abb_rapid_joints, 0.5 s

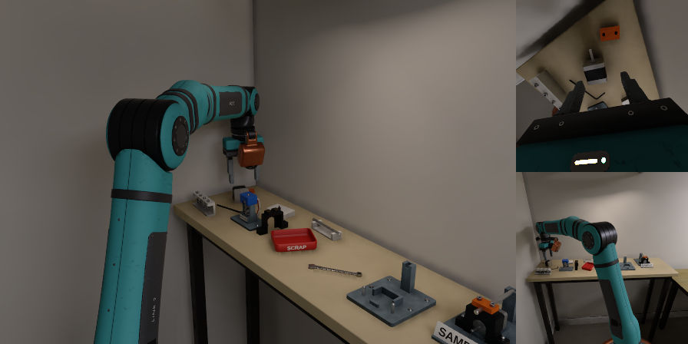R joints 7 17 81 0 81 148, 824 -100 73, 0 -1 -100, 42 -91 1, 66. Camera -504 -324 526, 94 13 -31, 13 -99 -1
MoveAbsJ [7.4,16.9,81.4,-0.3,81.2,147.6], vmax, fine, tool0;
g_MoveTo 65.7;

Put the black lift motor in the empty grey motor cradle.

MoveAbsJ [6.8,17.1,82.3,-0.1,80.0,148.5], vmax, fine, tool0;
